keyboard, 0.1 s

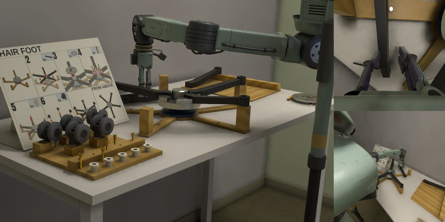R -76 460 1971, 0 100 0, 25 0 -97, 48. Base. Camera 513, 1 26 96, 100 -3 0

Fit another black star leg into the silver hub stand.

> w2
